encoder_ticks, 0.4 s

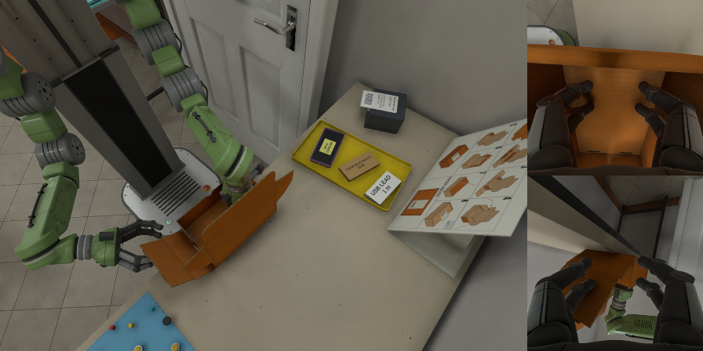R joints 32 -18 32 88 100 -110 -146, 495 -192 844, 55 72 -42, -84 50 -23, 64, tips 18 -40 147, 18 40 147, -18 40 147, -18 -40 146. L joints -16 21 39 44 50 -132 -115, 583 42 818, -1 -2 -100, 100 -1 -1, 64, tips 19 40 147, 18 -39 147, -18 -40 147, -18 40 146. Torso joints 649. Base. Camera 872 -138 1578, -36 34 -87, 74 68 -4
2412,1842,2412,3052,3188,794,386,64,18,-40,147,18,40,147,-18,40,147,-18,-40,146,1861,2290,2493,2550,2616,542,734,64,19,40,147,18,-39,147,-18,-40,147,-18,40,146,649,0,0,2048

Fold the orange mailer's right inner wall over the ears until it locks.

2344,1828,2432,3090,3146,847,430,64,18,-40,147,18,41,147,-18,41,147,-18,-40,147,1865,2278,2476,2568,2604,577,710,48,19,42,147,18,-30,148,-18,-40,147,-18,40,146,648,0,0,2048
